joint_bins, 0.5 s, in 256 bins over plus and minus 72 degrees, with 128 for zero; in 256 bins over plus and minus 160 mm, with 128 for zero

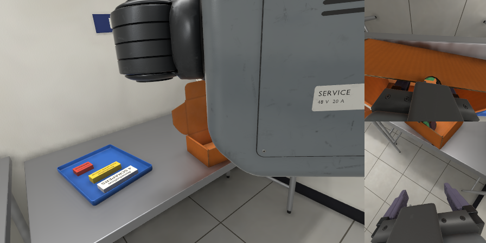R joints 84 59 -95 104 -58 14 49, 477 -214 162, 3 49 -87, 100 -5 0, 94. L joints 86 9 -121 76 -63 -12 15, 549 105 24, 22 17 -96, -59 81 1, 59. Torso joints 447. Base. Camera -291 156 490, 92 15 -36, 12 -99 -9

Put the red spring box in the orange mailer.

128 128 128 128 128 128 128 255 130 129 128 131 127 129 129 190 128 128 128 128
